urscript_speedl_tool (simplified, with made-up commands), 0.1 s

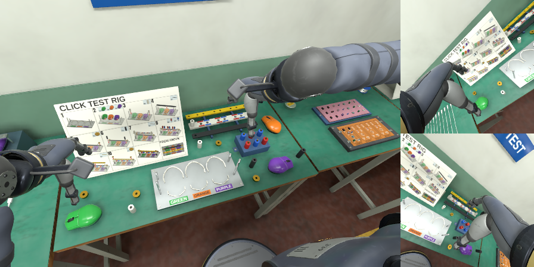R 123 364 341, 0 100 0, -29 0 96, 96, tips 15 -12 123, 23 106 124, 6 106 125, -10 40 67, -21 39 60. L -251 412 192, -2 100 0, 17 0 -99, 96, tips 15 12 123, 23 -106 124, 6 -106 125, -10 -40 66, -21 -39 60. Base. Camera 742, 4 79 61, 100 -5 0

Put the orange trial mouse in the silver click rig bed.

right: speedl(in_tool([0.000, 0.000, 0.000, 0.00, 0.00, 0.00]), a=5)
right: rq_move(0)
right: set_thumb([0.000, 0.000, 0.000])
right: set_index([0.000, 0.000, 0.000])
right: set_middle([0.000, 0.000, 0.000])
right: set_ring([0.000, 0.000, 0.000])
right: set_little([0.000, 0.000, 0.000])
left: speedl(in_tool([0.027, -0.050, 0.010, -0.02, -0.06, 0.12]), a=5)
left: rq_move(0)
left: set_thumb([0.000, 0.000, 0.000])
left: set_index([0.000, 0.000, 0.000])
left: set_middle([0.000, 0.000, 0.000])
left: set_ring([0.000, 0.000, 0.000])
left: set_little([0.000, 0.000, 0.000])
set_base([0.000, 0.000, 0.00])
